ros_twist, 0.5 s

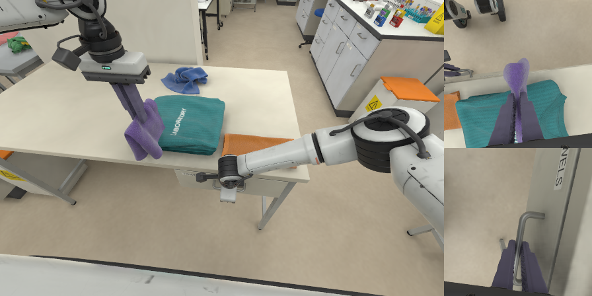R 438 9 734, 23 0 -97, 97 -1 23, 11. L 486 271 1041, 0 0 -100, 1 100 0, 10. Base. Head 6 52. Camera 146 8 1364, 62 6 -78, 10 -100 0

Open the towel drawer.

right_twist: {linear: {x: -0.012, y: -0.001, z: 0.000}, angular: {x: 0.00, y: 0.00, z: 0.00}}
right_gripper: {position: 0.000}
left_twist: {linear: {x: 0.000, y: 0.000, z: 0.001}, angular: {x: 0.00, y: 0.00, z: 0.00}}
left_gripper: {position: 0.006}
cmd_vel: {linear: {x: 0.000, y: 0.000}, angular: {z: 0.000}}
head: {pan: 0.00, tilt: 0.00}
